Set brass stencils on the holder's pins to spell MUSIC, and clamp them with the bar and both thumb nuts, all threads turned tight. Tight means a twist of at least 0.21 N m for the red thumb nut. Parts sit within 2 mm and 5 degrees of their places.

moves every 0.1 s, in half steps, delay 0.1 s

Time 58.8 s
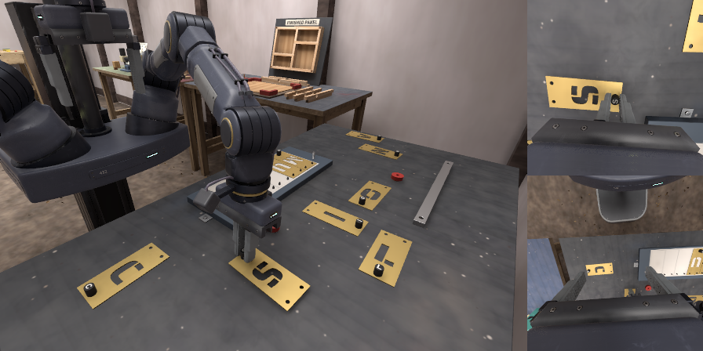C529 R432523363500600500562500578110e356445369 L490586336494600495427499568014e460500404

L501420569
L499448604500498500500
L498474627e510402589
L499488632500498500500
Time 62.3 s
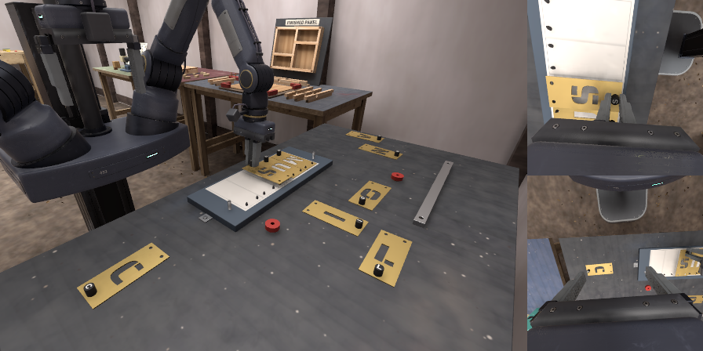C529 R432523363500600500562500578110e356445369 L491582418494600493424500565014e465459455

L497506500
L498506501
hold
hold
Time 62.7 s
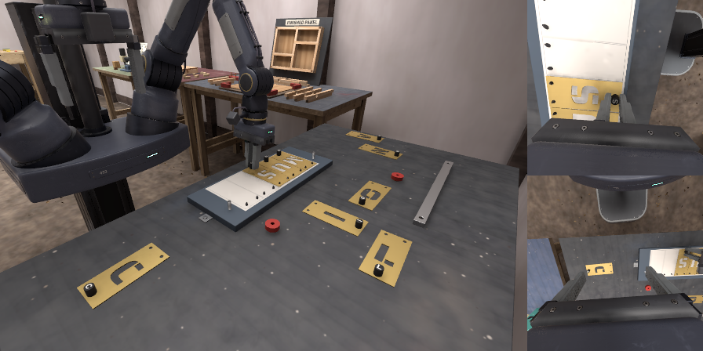C529 R432523363500600500562500578110e356445369 L491584418494600493424500565014e465460454

L498500501500500500510
hold
hold
hold
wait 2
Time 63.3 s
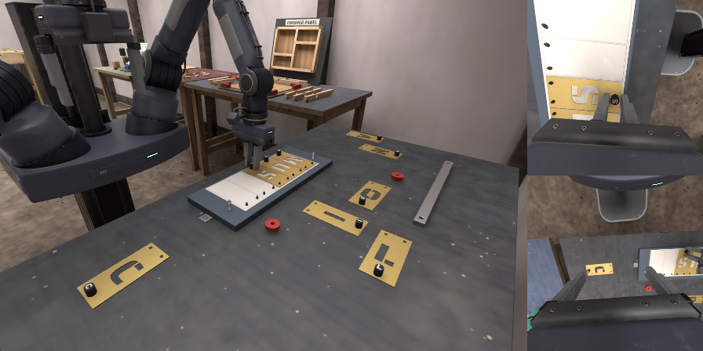C529 R432523363500600500562500578110e356445369 L491584418494600493424500565024e466460454

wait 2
L498490501
L498476501
L498448501
L497426500
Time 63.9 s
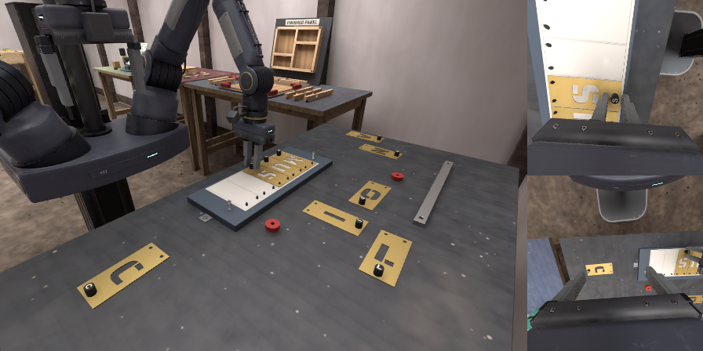C529 R432523363500600500562500578110e356445369 L491582418494600493424500565024e464459455

L498418501
L498422501
L498440501
L499458498
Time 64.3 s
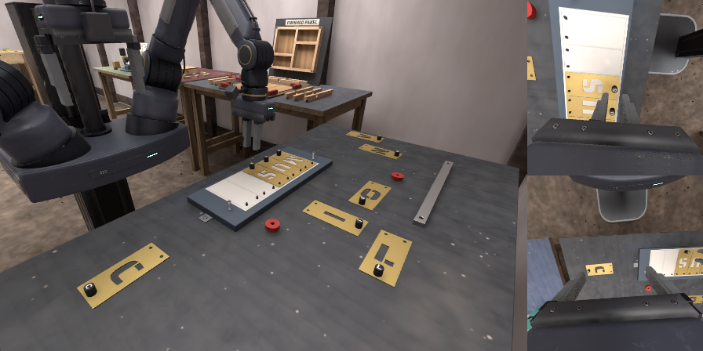C529 R432523363500600500562500578110e356445369 L491567418494600493424500565024e457453463

L500472500
L498482501
L498488501
hold
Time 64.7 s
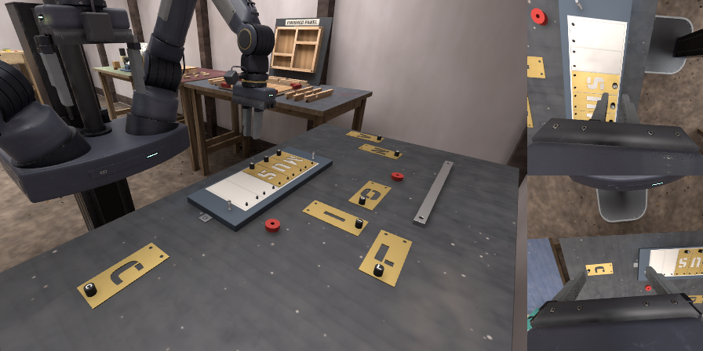C529 R432523363500600500562500578110e356445369 L491560418494600493424500565024e454451466

L498496501
hold
hold
hold
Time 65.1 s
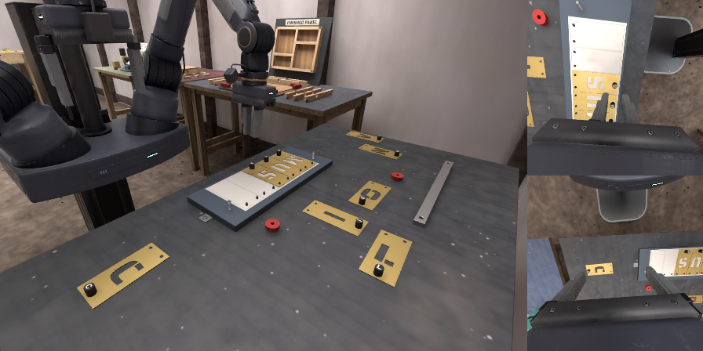C529 R432523363500600500562500578110e356445369 L491559418494600493424500565024e453451466

B500501498
B498504492
B496508484
B493513474
B491518465
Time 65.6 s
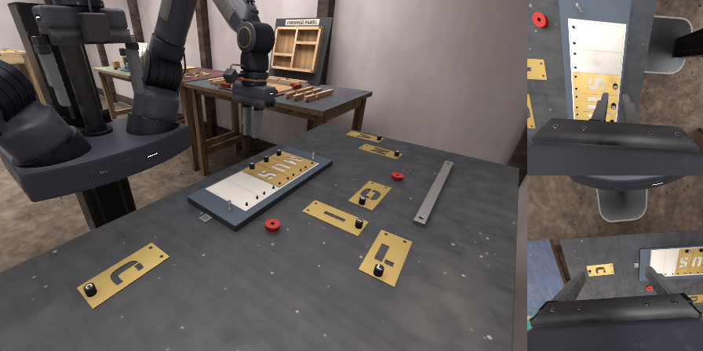C529 R431523363500600500564500577110e355445371 L491559417494600494426500567024e454451466

B490522457
B488526449
B487530442
B485533435
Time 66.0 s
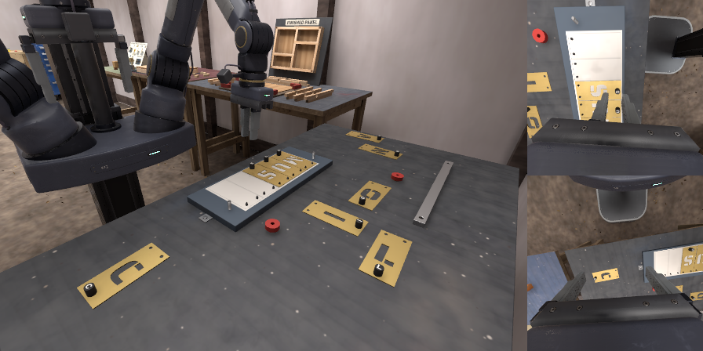C529 R423523367500600500573500569110e349445383 L489559413493600494434500575024e459450465

B485536429
B483539423
B482542419
B482543417
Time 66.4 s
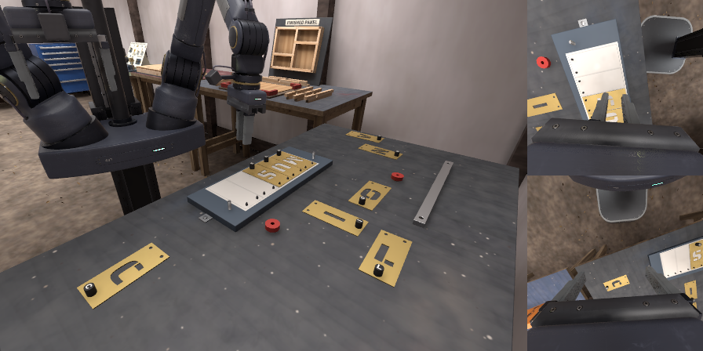C529 R412523373500600500585500553110e343445404 L486559405492600496450500587024e466451463

B482544414
B482544414
B481544413
B481545412
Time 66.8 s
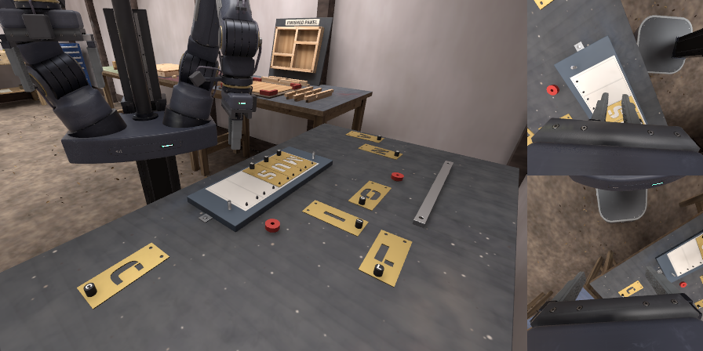C529 R401523384500600500595500531110e341445431 L480559398491600498472500596024e475451458

B482543416
B482542419
B483541421
B484538426
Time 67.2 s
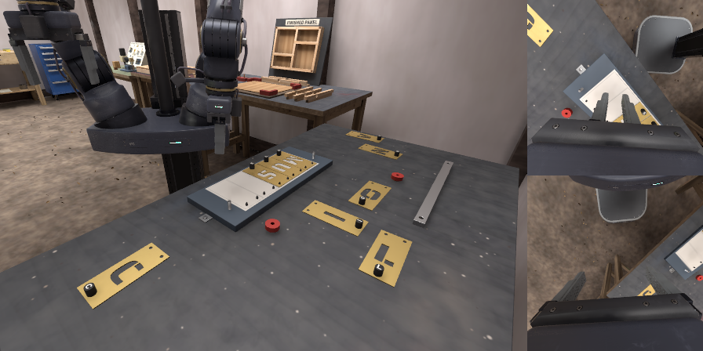C529 R392523398500600500600500507110e345445458 L472559392491600500496500600024e482451452

B485535430
B486531438
B487528445
B489524452
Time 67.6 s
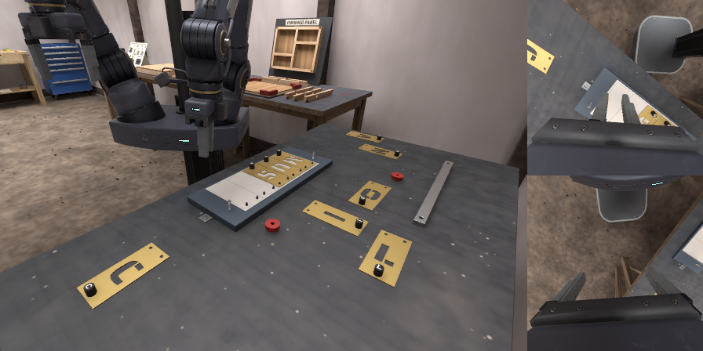C529 R388523410500600500599500487110e353445478 L465559388491600502516500599024e486451445

B490520460
B492516468
B494512477
B497507486
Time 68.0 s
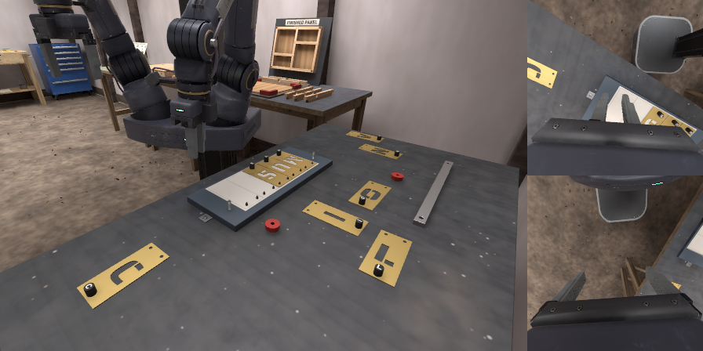C529 R386523418500600500597500475110e360445490 L460559387492600503528500596024e488451441

hold
hold
hold
L500498503
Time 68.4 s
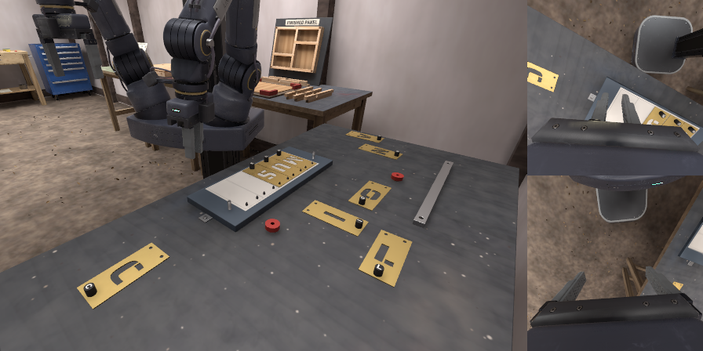C529 R386523419500600500596500473110e362445492 L459559387492600503530500595024e488451440

hold
hold
hold
L513500498500500500506
L531502492500496500500
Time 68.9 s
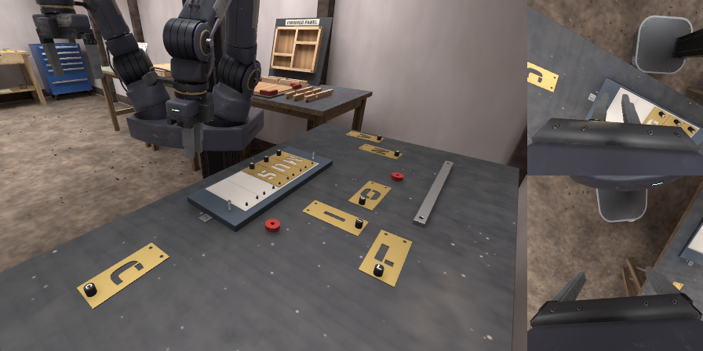C529 R386523420500600500596500473110e362445492 L459559387492600503530500595024e488451440

L564508483499484498500
L590512474499474498500
L615514468500460497500
L623516465499452496500
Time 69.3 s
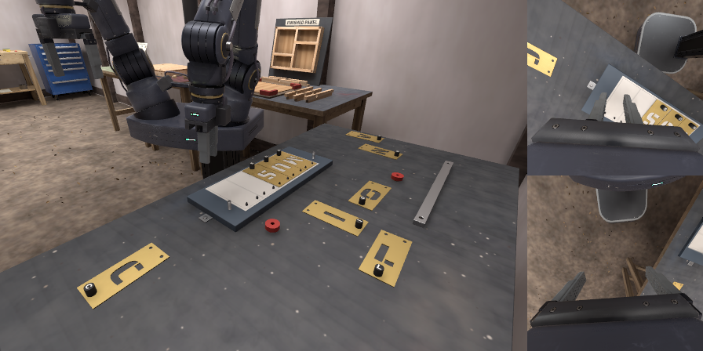C529 R386523420500600500596500473110e362445492 L470561383492600502521500598030e491451439

L626516466499450496500
L627516464499448496500
L626516466499448496500
L626516466499448496500
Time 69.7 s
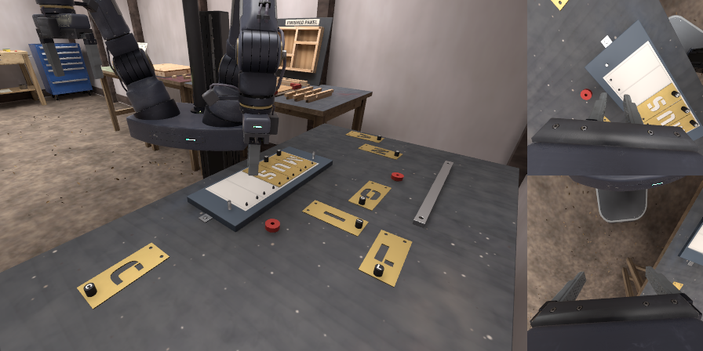C529 R386523420500600500596500473110e362445492 L496564375494600500486500599030e495455434

L626516466501448494500
L626516466502448496500
L621516466502450496500
L624518467502450496500
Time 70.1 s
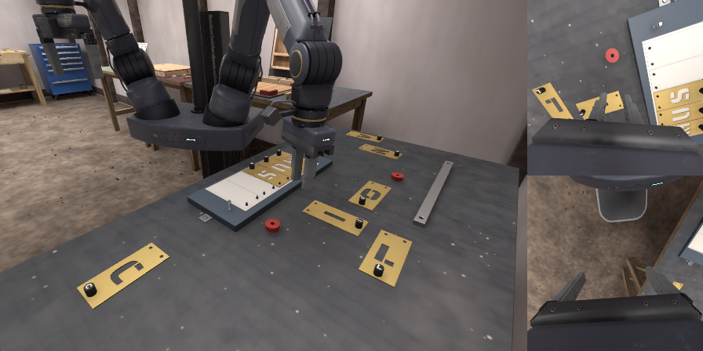C529 R386523420500600500596500473110e362445492 L522568367497600499451499587030e500462425

L615526468500456497500
L602536473500462497500
L565542485500478497500
L534542493499490498500
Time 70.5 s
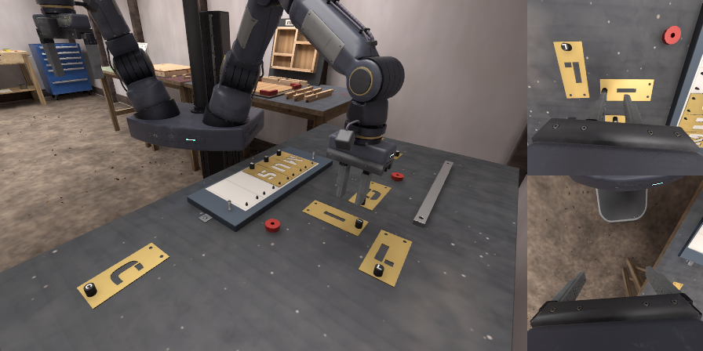C529 R386523420500600500596500473110e362445492 L545574360499600500426499567030e507475415

L510532497
L500520500499500498500
L497512502
L497506502
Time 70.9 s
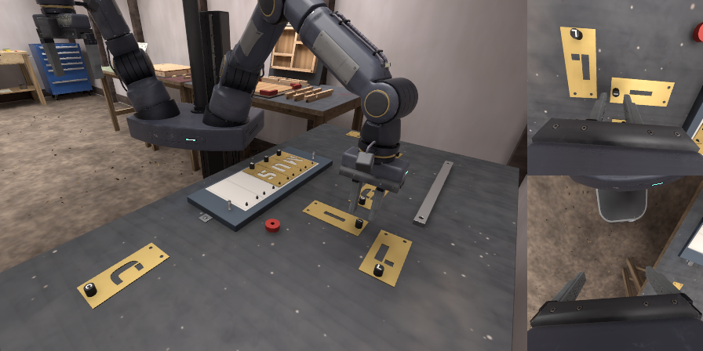C529 R386523420500600500596500473110e362445492 L550581359500600500423500564030e509481411

hold
hold
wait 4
L497496502
hold
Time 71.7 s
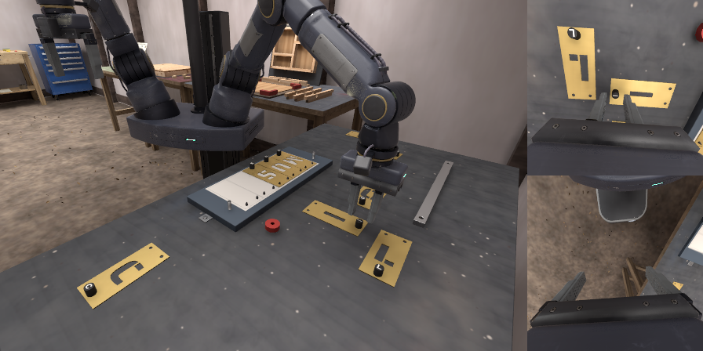C529 R386523420500600500596500473110e362445492 L550582359500600500423500564030e509481411

hold
hold
L500506503
L500514503
L500520503
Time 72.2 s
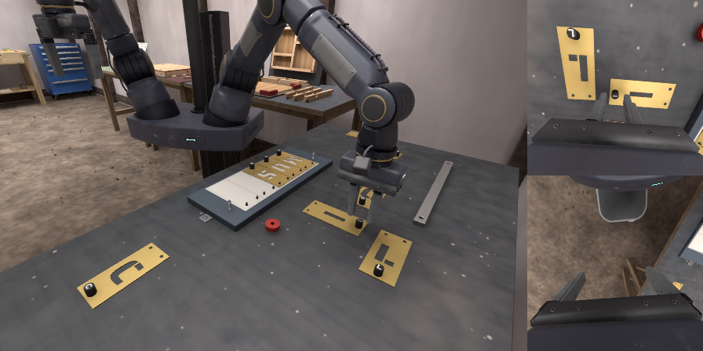C529 R386523420500600500596500473110e362445492 L550583359500600500423500564030e509481411

L500522503
L498518501500498500500
L498512501
L498506501
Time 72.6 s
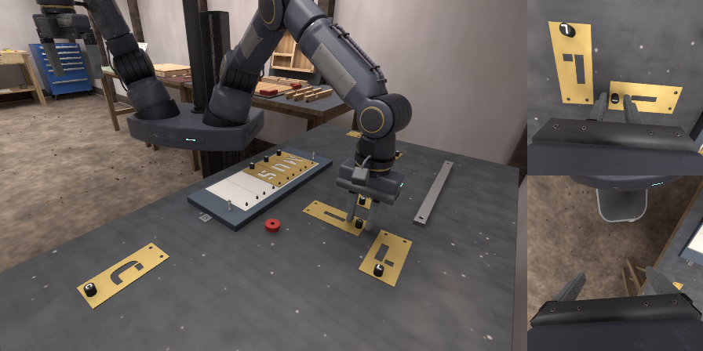C529 R386523420500600500596500473110e362445492 L550587359500600500423500563030e510484410

hold
hold
L500498503
L500498503500500500470
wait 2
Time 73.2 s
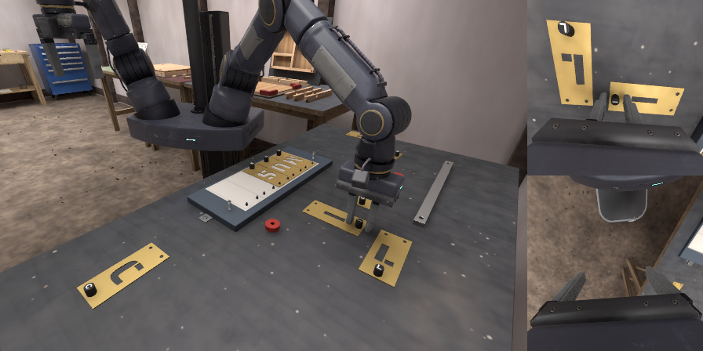C529 R386523420500600500596500473110e362445492 L550588359500600500423500563030e510485409

hold
hold
hold
hold
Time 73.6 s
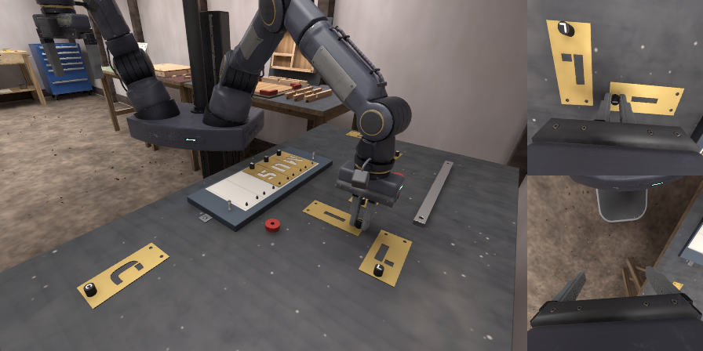C529 R386523420500600500596500473110e362445492 L550588359500600500423500563014e510485409

hold
L498484501
L497466502499504498500
L489436508499518498500
L477418516500534500500
L464424526501554502500
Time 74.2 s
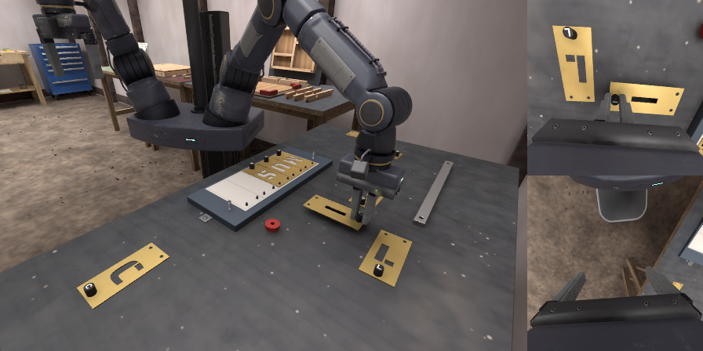C529 R386523419500600500596501473110e362445492 L549582359501600500426501567014e509481412

L453450534501568502500
L445474537501574502500
L442484540500576500500
L441492541500576500500
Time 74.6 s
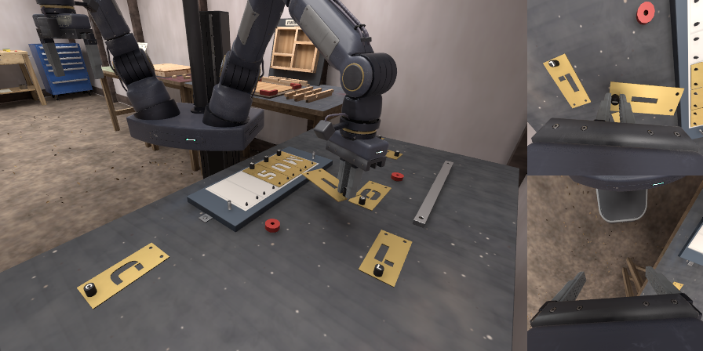C529 R386523420500600500596501473110e362445492 L541571365500600500462500592014e507469421

L441494541500576500500
L442496540501574502500
L441498541501576502500
L442498542500576500500
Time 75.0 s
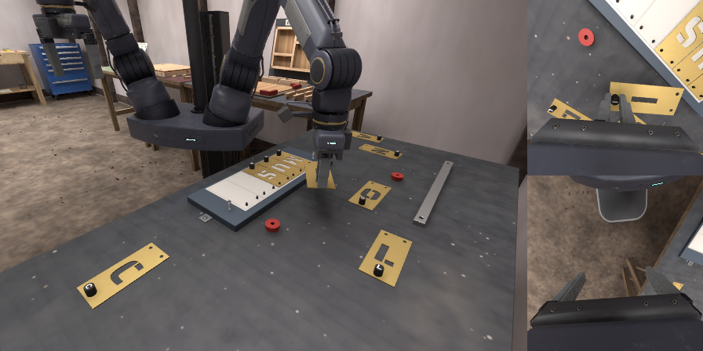C529 R386523420500600500596501473110e362445492 L529570373500600500515500599014e506461429

L442498542500576500500
L442496540502574499500
L442498540502574499500
L442498540500574500500
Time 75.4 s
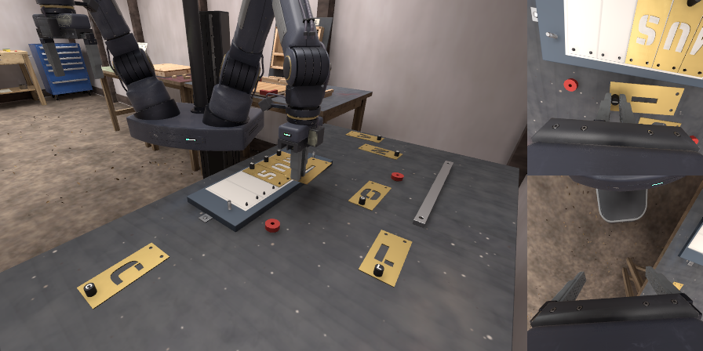C529 R386523420500600500596500473110e362445492 L517570381500600500564500576014e506457436

L441498541501576502500
L442496542502576499500
L443498541500574500500
L442498540500574500500
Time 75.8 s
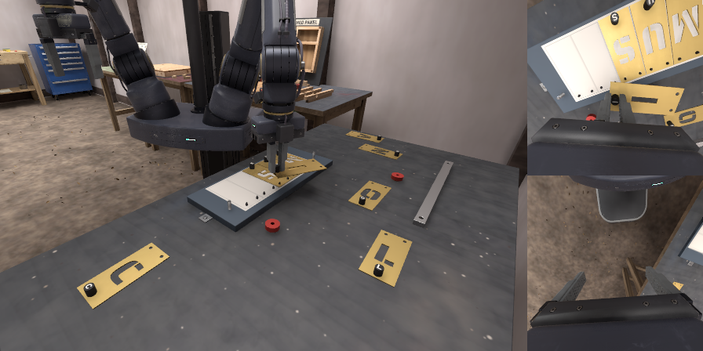C529 R386523420500600500596500473110e362445492 L505570389500600500595500532014e506453442

L442498540500574500500
L442498540500576500500
L442502542500576500500
L441510541500572500500
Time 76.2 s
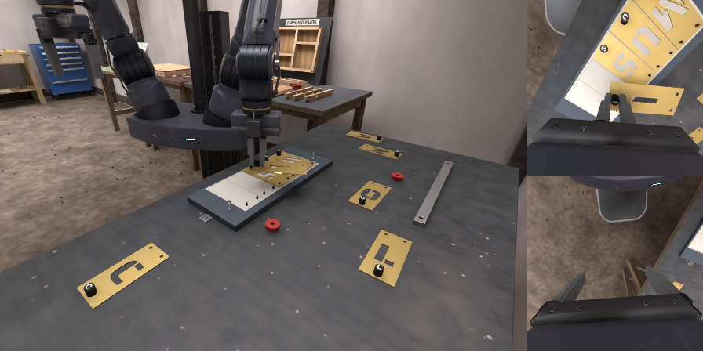C529 R386523420500600500596500473110e362445492 L494571398500600499598500479014e505451446

L441518541500566500500
L453530534502548499500
L469536522500524500500e494514465
L487530509500508500500
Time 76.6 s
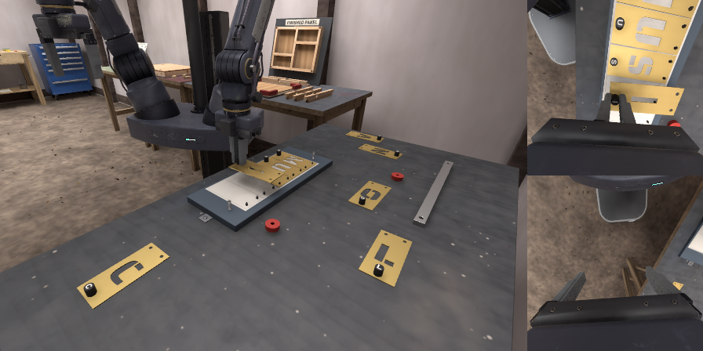C529 R386523420500600500596500473110e362445492 L482575405500600500578499438014e504452445

L496520505
L501512502
L501508502
hold
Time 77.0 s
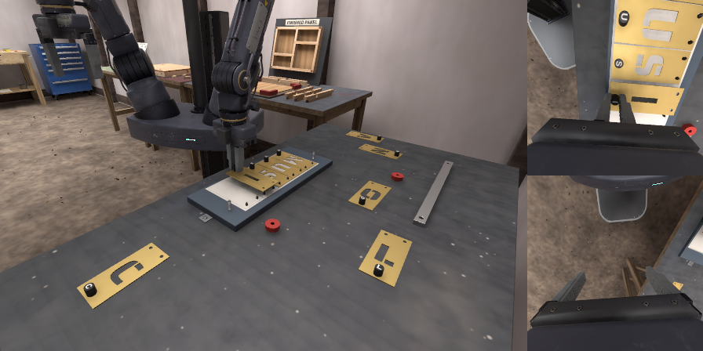C529 R386523420500600500596500473110e362445492 L481580406500600500576500435014e503454440

hold
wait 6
L501500502
hold
hold
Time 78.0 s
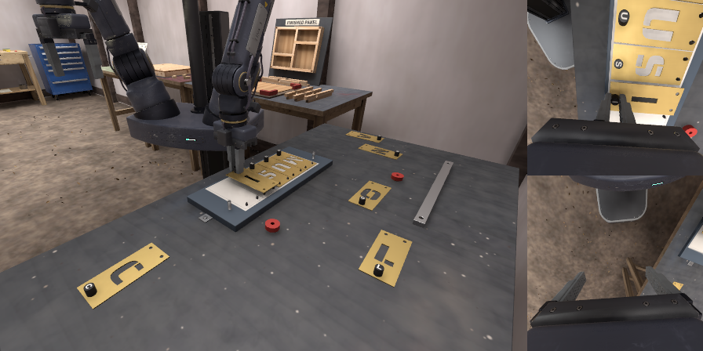C529 R386523420500600500596500473110e362445492 L481581406500600500576500435014e503454439

hold
L498498501497500500500
L498502501496500501500
L498504501
L500508503498500501500
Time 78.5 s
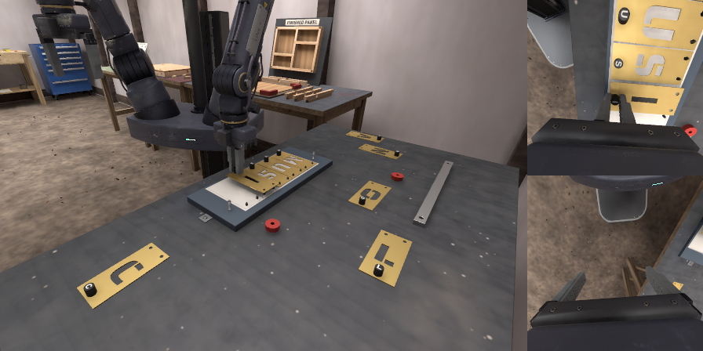C529 R386523420500600500596500473110e362445492 L481581406500600498576499435014e503454439

L500508503
L500508503
L501508502
L501506502
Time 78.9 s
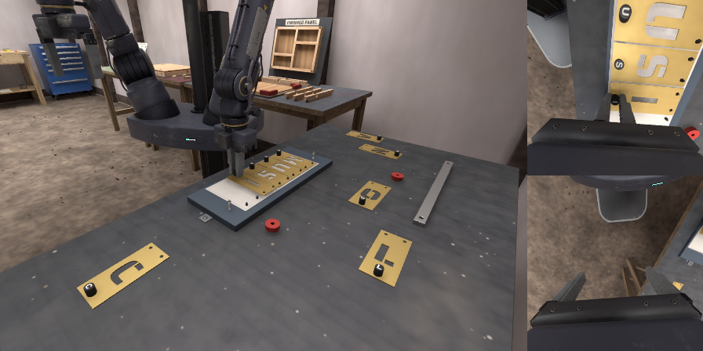C529 R386523420500600500596500473110e362445492 L481583406499600498576499435014e502455437

hold
L500500503
L500502503500500500510
hold
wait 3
